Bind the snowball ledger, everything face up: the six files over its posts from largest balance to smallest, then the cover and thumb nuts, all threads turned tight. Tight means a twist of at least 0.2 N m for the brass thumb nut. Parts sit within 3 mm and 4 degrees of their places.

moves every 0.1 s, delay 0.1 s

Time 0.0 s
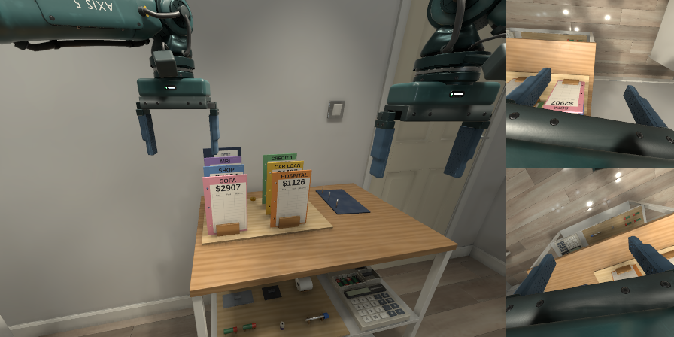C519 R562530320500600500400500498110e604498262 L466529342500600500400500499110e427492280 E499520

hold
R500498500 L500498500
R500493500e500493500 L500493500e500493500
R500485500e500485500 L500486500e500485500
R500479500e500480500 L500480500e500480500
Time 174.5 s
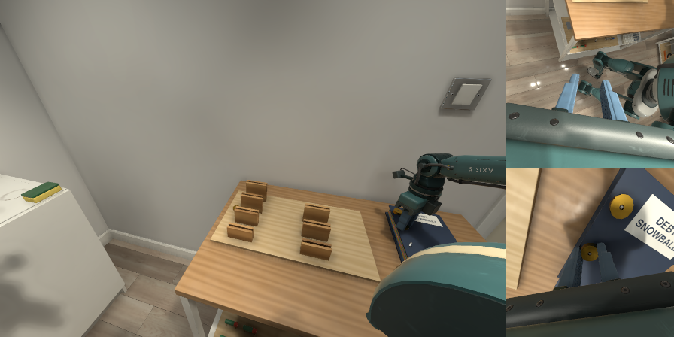C530 R616617358499600499595501530023e617533289 L411544286552582521571472435033e373521202 E472530

R500501500500555499500
R500501500500555500500
R501501500500555500500
R501501500500555500500
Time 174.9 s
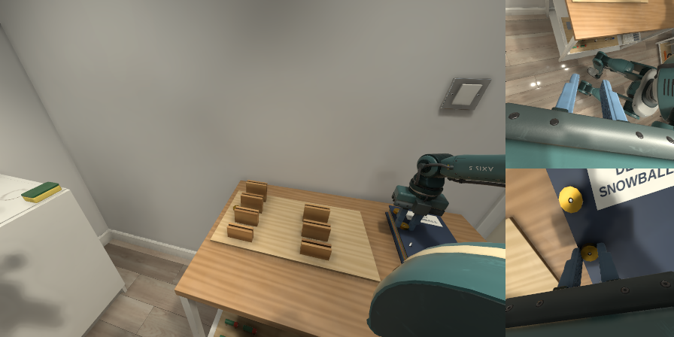C530 R616618358499600500586500449023e616531290 L411544286552582521571472435033e373521202 E472530

R501501500500555500500e499499502
R501501500500556499500
R500501500500556499500
R500501500500543500500
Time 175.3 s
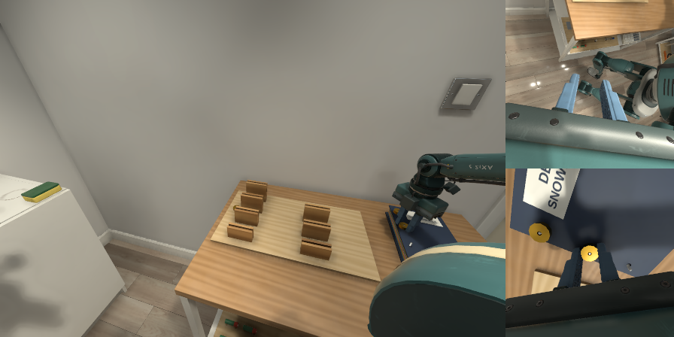C530 R616618358500600500520500402024e615530291 L411544286552582521571472435033e373521202 E472530

R500501500500521500495
hold
hold
hold
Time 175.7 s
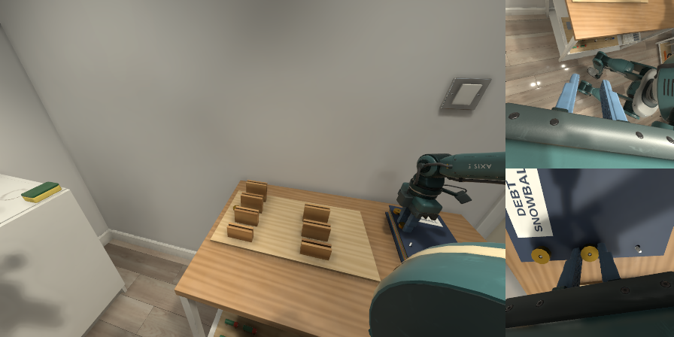C530 R616618358500600500481500402025e615529291 L411544286552582521571472435033e373521202 E472530

R500500500500500500505
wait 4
R500501500
hold
hold
R500501500500500500511
hold
hold
hold
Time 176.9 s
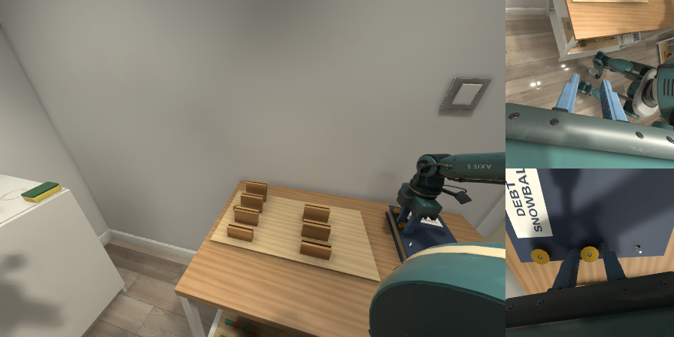C530 R616618358500600500481500402036e615529291 L411544286552583521571472435033e373521202 E472530

R500494500
R500482500
R498474501500496500504e501492492
R496474501500489500500e502495492
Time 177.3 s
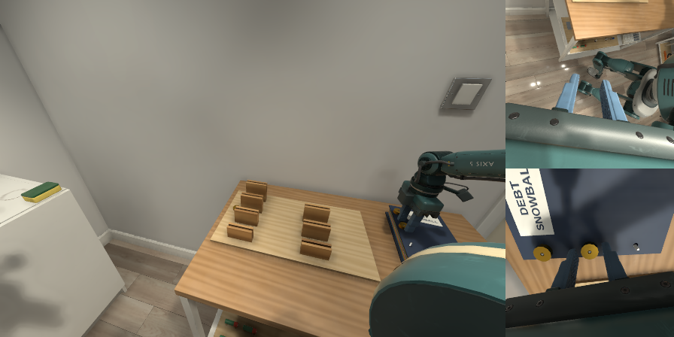C530 R616614358500600500481500402036e615527290 L411544286552583521571472435033e373521202 E472530

R484479504500480501500
R466485508500471500500
R453491510499466500500
R449497511499464500500
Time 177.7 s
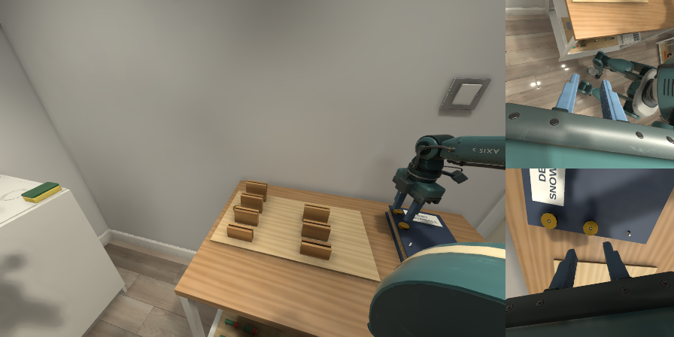C530 R608605360500600500511500401040e615526289 L411544286552583521571472435033e373521202 E472530

R448501512500464500500
R448501512500465501500
R448501511500465501500
R449501511500465500500
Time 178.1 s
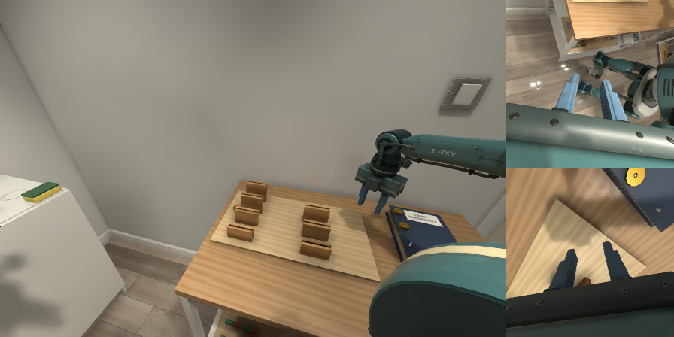C530 R585604365500600500562500421040e614537297 L411544286552583521571472435033e373521202 E472530

R449501512500465500500e478562529
R448501512500465501500
R447500512500464500500
R448500511500464500500e464523529
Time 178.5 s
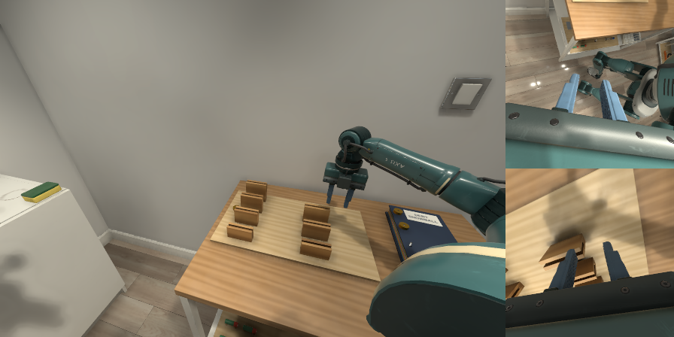C530 R563604370499600500594501465040e605562309 L411544286552583521571472435033e373521202 E472530

R448500511500465500500e465511527
R449501511500465500500e466502526
R449501511500465501500e465500524
R449500511500465501500e464496522
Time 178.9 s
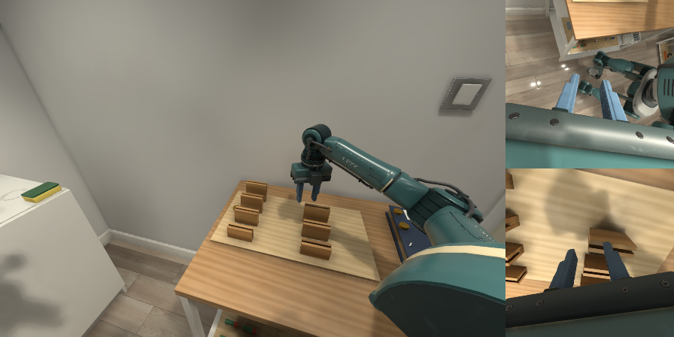C530 R539604375500600499598500520040e589569322 L411544286552583521571472435033e373521202 E472530

R449500511500464500500e461496520
R448500512501464500500
R448501512501465501500
R449500511500465501500
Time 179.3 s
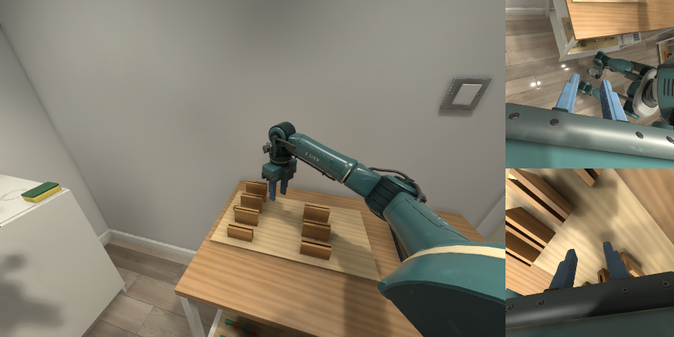C530 R516604380500600500573500568040e570567331 L411544286552583521571472435033e373521202 E472530

R449500511500464500500
R449500512501464500500
R455500510501469501500
R466499508500476501500
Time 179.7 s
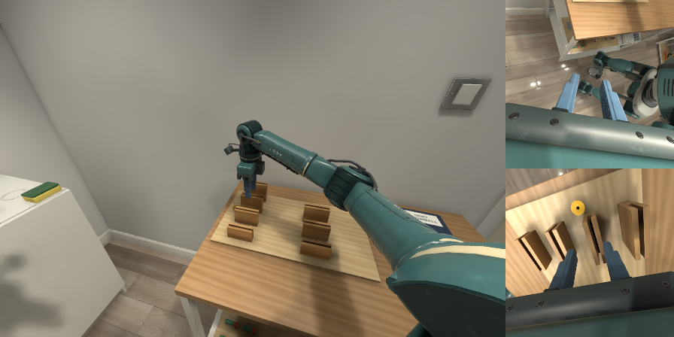C530 R493604385500600499526500596040e548564336 L411544286552583521571472435033e373521202 E472530

R479500505500485500500
R491500502501494500500
hold
hold
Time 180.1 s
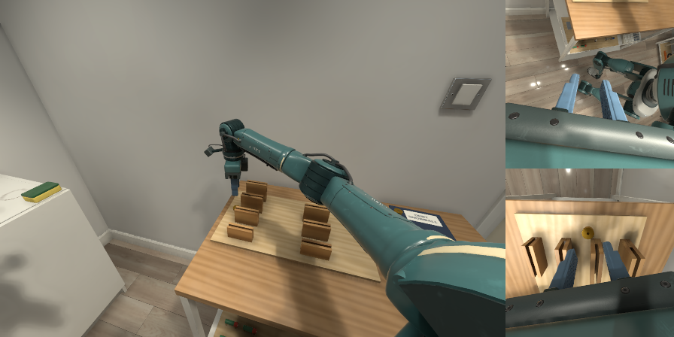C530 R483603387500600500502500600040e537561336 L411544286552583521571472435033e373521202 E472530

hold
R500511500500500501493
R500522500
R500529499
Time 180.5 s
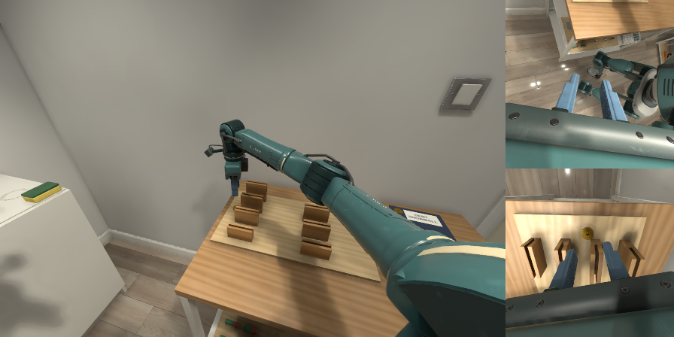C530 R483605387500600500502500600038e538562336 L411544286552582521571472435033e373521203 E472530

R500531499
R500530499
R500525499
R500518500
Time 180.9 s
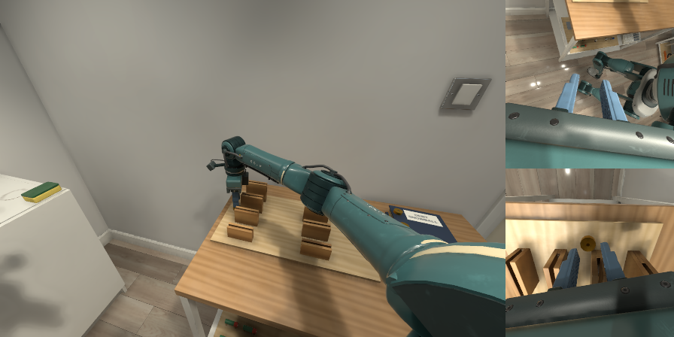C530 R483618387499600500502500600033e538567335 L411544286552582521571472435033e373521202 E472530

R500512500500500500467
R500506500
hold
hold
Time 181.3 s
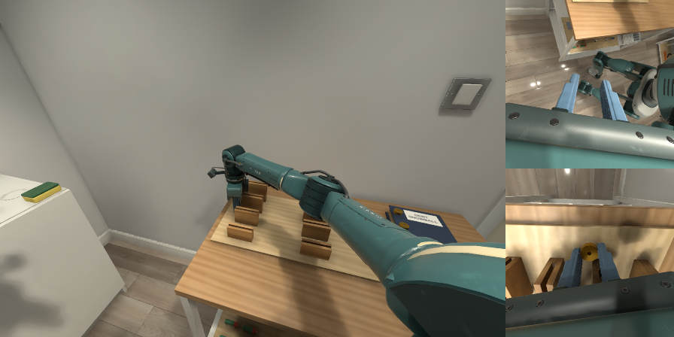C530 R483624387499600500502500600024e537570334 L411544286552582521571472435033e373521202 E472530

hold
hold
R500492500
R500482500
R500473500
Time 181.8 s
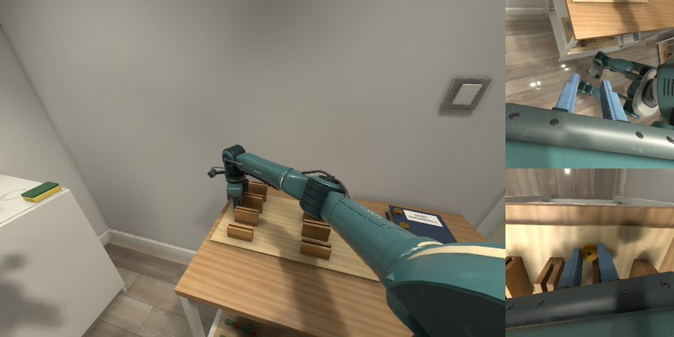C530 R483623387499600500502500600023e537569334 L411544286552582521571472435033e373521202 E472530

R500468500
R500466501
R501468500
R507475497500497499500
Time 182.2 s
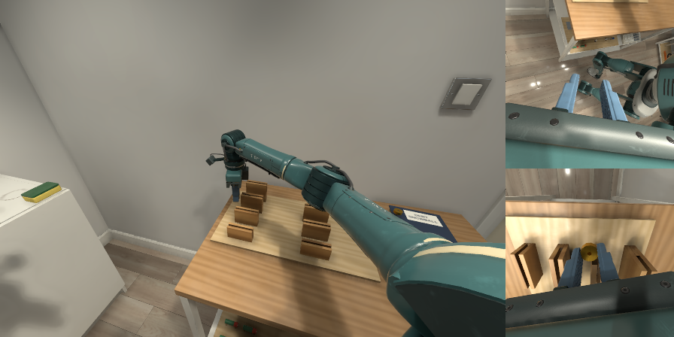C530 R483610387499600500502500600023e538563336 L411544286552582521571472435033e373521202 E472530

R516484494500495499500
R532493489499492500500
R545498484499490501500e552512496
R550500483499489500500
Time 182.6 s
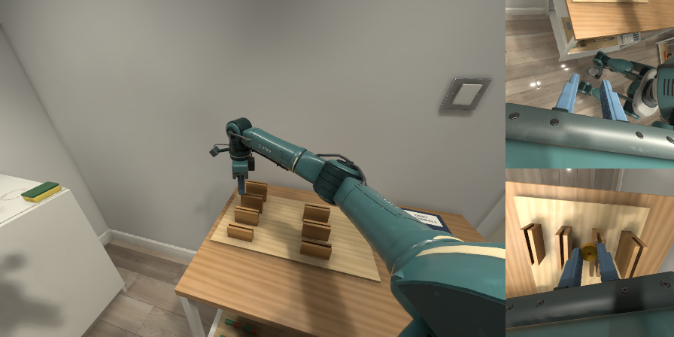C530 R491602384500600500494500600023e548562336 L411544286552582521571472435033e373521202 E472530

R551500482499489500500
R551500482499489500500
R551500482499488500500
R550501482499488500500
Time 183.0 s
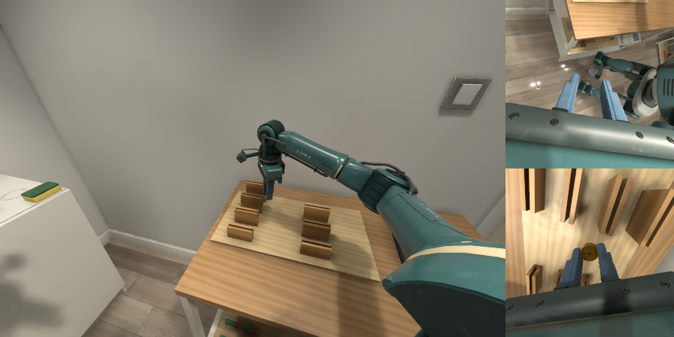C530 R513602376499600500478499597023e572564331 L411544286552582521571472435033e373521202 E472530

R550500482499489500500
R551500482499489500500
R551500482500489500500
R550500482500489500500
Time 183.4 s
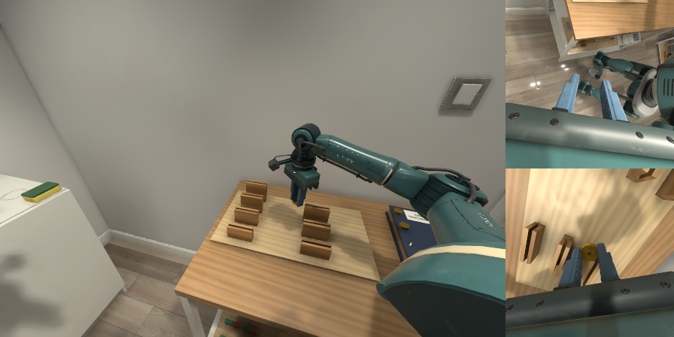C530 R536602368499600500461500592023e593561321 L411544286552582521571472435033e373521202 E472530

R550500483499489500500
R551500483499489500500
R551499482500489499500
R551499482500489499500
